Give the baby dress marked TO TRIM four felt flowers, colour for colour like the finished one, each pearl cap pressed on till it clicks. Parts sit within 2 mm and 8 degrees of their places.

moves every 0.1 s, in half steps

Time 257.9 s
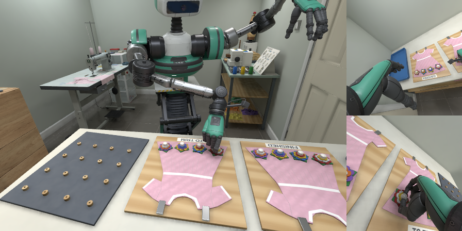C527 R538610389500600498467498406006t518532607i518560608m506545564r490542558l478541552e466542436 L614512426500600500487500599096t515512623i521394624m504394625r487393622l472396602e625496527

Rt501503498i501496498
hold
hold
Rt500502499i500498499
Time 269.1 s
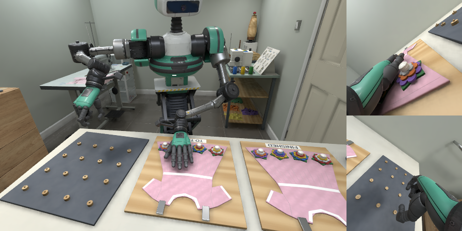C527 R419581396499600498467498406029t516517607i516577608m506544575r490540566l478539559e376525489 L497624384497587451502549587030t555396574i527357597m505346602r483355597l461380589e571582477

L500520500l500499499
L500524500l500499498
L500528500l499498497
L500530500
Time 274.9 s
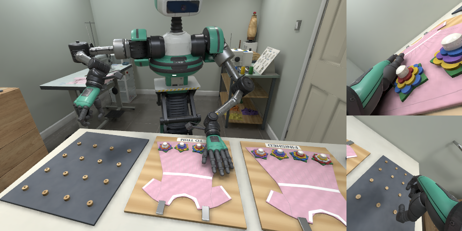C527 R419580396499600498467498406029t516517607i516577608m506544575r490540566l478539559e376525489 L531625377498588452502548588030t555396574i527357597m504346602r482355597l461380589e592577482

hold
hold
L500530500
hold
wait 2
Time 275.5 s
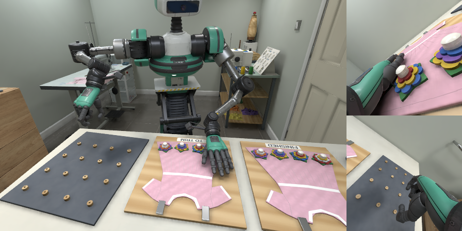C527 R419580396500600498467498406029t516517607i516577608m506544575r490540566l478539559e376525489 L531625377498588453503547588030t555396574i527357597m504346602r482355597l461380588e592577482

hold
R521508497t500506499i500496500 L499510499
R545516499t501511499i501490500 L499486499e507496502
R576526500t500502499i500498499m500500499 L500446497e519484496
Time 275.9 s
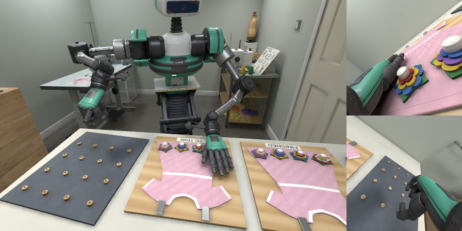C527 R425583396500600498467498406019t517523606i517571608m506544575r490540566l478539559e377525486 L531624377497588453502547588030t555396574i527357597m504346602r482355597l461380588e592576481

R598530502t500503499i500498499m500500497r500500498l501500498 L508412500e531474498
R612532508t500499500i500497500m499500500r500500501l501500500 L544418509e549468512
R616532510t501504501m500500501r500500501 L579446514e565464529
R616534507r500500501e553510407 L606470516e572460542
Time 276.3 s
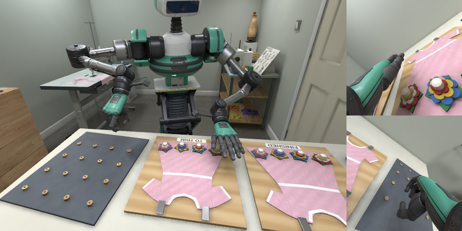C527 R447589397499600498467497406016t517525606i517568608m506544574r490540566l479539559e383528470 L542609378497587451502549587030t555396574i527357597m504346602r482355597l461379588e602570483

R614536505t500503500i500497500 L610478515e569456548
R613534504t500503500 L611482517e565454549
R612536508t499498500i500499500 L610482518e558452550
R610540507t500501499i501497499m500500498r500500498l500500499 L610484518e552452550
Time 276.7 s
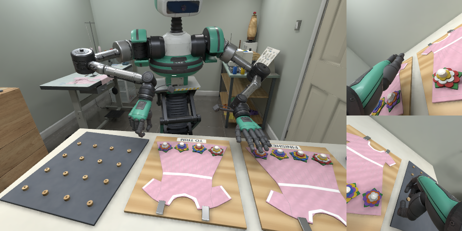C527 R470596398499600498467497406013t517526607i517566608m506544574r490540566l479539559e397531452 L564606381497587451502549587030t555396574i527357597m504346602r482355597l461379588e615561493

R604540506500500500500t500499500i500499500m499500500r500501500l500499500 L603482516e544450547
R583542507t500502499i500498499m500500499r500500499l500500499 L584488514e533460535
R555532503t500501500i499501500m500500501r500500501l500500501 L561490509
R525520501 L531496504
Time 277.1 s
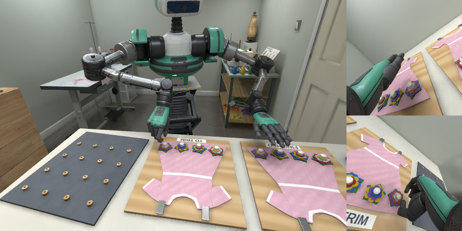C527 R485604398499600498467498406011t517528606i518565607m506544574r490540566l479539559e412536442 L580604384497587451502549587030t555396574i527357597m504346602r482355597l461379588e622553501

R508506500i500501501 L510496502
hold
hold
hold
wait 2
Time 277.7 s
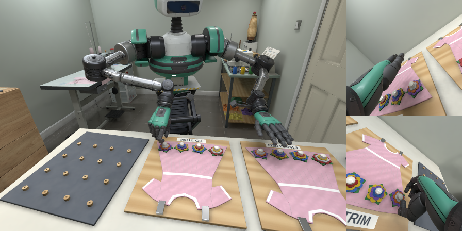C527 R485604398499600498467497406012t517528606i518566608m506544574r490540566l479539560e413537441 L580603384497587451502549587030t555396574i527357597m504346602r482355597l460379588e623552501

hold
R499512496 L500500500
R499522490
R500530492
R500528494
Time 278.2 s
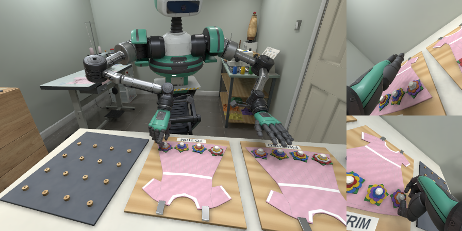C527 R485607397499600498467498406012t517528606i518566608m506544574r490540566l479539560e414538441 L580603384497587451502549587030t555396574i527357597m504346602r482355597l460379588e623552501

R500520500
hold
hold
Rt500502501i500497500
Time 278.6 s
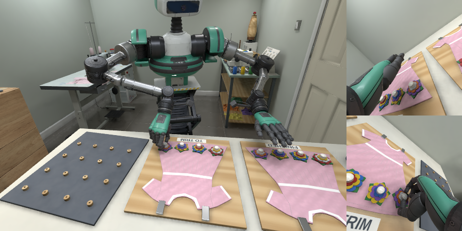C527 R485611397499600498467498406012t517528606i518566608m506544574r490540566l479539560e414539441 L580603384497587451502549587030t555396574i527357597m504346602r482355597l460379587e623552501

Rt500505500i500495500
Ri500495500
Ri501495500
Rt500498500 Ll500500499
Rt501499499i501498499m500500499r500500499l500500499
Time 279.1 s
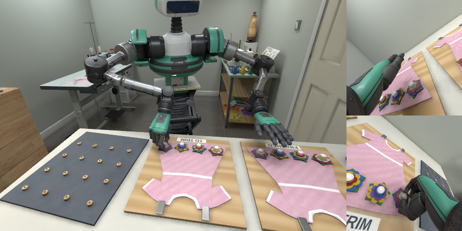C527 R485610397499600498467497406006t517531607i518561609m506544574r490540566l479539560e414539441 L580603384497587451502549587030t555396574i527357597m504346602r482355597l460379588e623552501

Ri500499498m500500498r500500498l500500498
Rt501502499i500498499m500500497r500500497 Ll500500499
Rl500500498 Ll499497496
Rm500500498
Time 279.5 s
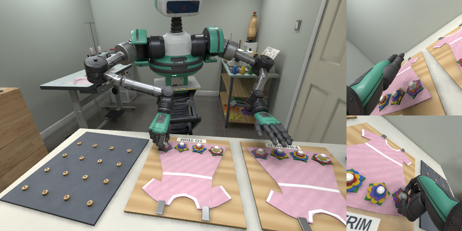C527 R485611397499600498467498406006t518531606i518560608m506544571r490540563l478539557e414539441 L580604384497587451502549587030t555396574i527357597m504346602r482355597l461381590e623552501

Rt500501500 Ll499496495
R500500500r500501499
R500498500i500498499
R500494500
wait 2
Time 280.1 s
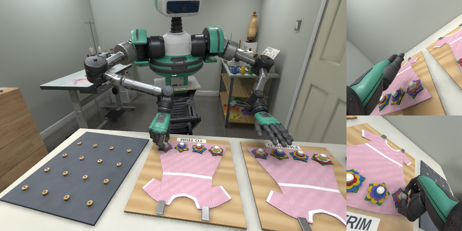C527 R485610397499600498467498406006t518531607i518561608m506544570r490541562l478539557e414539441 L580604384497587451502549587030t555396574i527357597m504346602r482355597l460380589e623552501

R500496500
hold
hold
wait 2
R500496500i500499499
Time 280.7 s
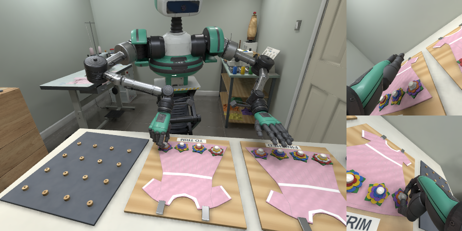C527 R485610397499600498467497406006t518531607i518560608m506544570r490541562l478539557e414539441 L580604384497587451502549587030t555396574i527357597m504346602r482355597l460380588e623552501

R500490500t500499500i500500501
R506478500i500501500
R520468501t500497500i500504500
R555474501t499497500i499506499m500500502r500500502l500500501
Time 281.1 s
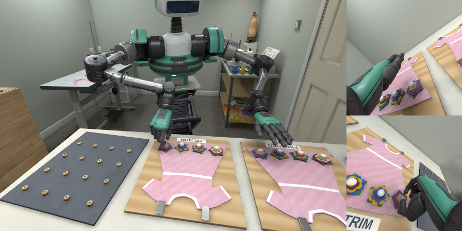C527 R488605397499600498467497406009t518529607i518562608m506544570r490541562l478539557e415537441 L580603384497587451502549587030t555396574i527357597m504346602r482355597l460379588e623552501

R585490497l500500502
R584506499t500499500m500500503
R559516499r500500502
R530526500m500500502l501500501
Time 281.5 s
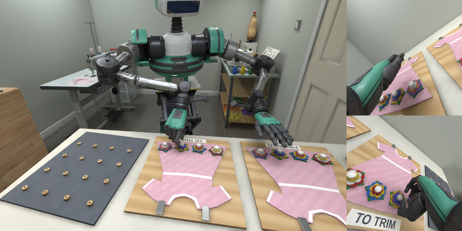C527 R503607396499600498467498406013t517527607i517567608m506543573r490541565l478539559e428539436 L581604384497587451501549587030t555396574i527357597m504346602r482355597l460379588e623553501

R510530502r500499501
R499522501r500499501
R500510500
hold
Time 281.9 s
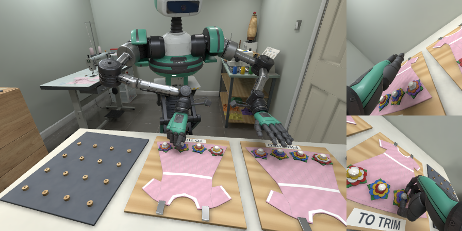C527 R503611396499600498467497406013t517527607i517567608m506543574r490540566l479539559e430541436 L580604384497587451502549587030t555396574i527357597m504346602r482355597l460379588e623552501

hold
Rt500503500i500497500
Rt500505500i501495500
Ri501495500
Ri501495500
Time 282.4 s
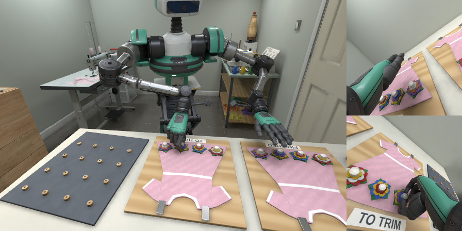C527 R503611396499600498467497406008t518531607i518563608m506543574r490540566l479539559e430542436 L580604384497587451502549587030t555396574i527357597m504346602r482355597l460379588e623552501

Ri500497500
Rt500498499i500499499m500500499r500500499l500500499
Rm500500498r500501498l500500498
Rt500501499i500497499m500500497
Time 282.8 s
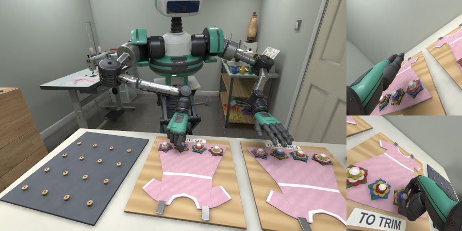C527 R503611396499600498467497406008t517530606i518561608m506544573r490540565l479539559e430542436 L580604384497587451502549587030t555396574i527357597m504346602r482355597l460379588e623552501

Rr500501498l500500498
Rm500500498
Rr500500498
hold
R499498501
R499496501
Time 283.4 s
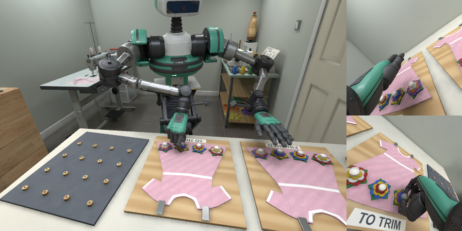C527 R503610396499600498467497406006t517531606i518561608m507544571r491541562l479539557e430541436 L580604384497587451502549587030t555396574i527357597m504346602r482355597l460379588e623552501

R500494500
hold
hold
Ll500500499
